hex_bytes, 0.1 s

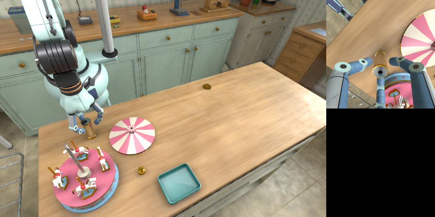R -252 472 384, 0 100 -1, 73 0 -69, 44, tips 0 -30 146, 26 15 147, -26 15 147. Base. Camera 548, 2 71 70, 100 -3 0

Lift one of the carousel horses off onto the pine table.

7F18107597F47FB80EDF78008107F97EA7F27F98167F27F9800800800
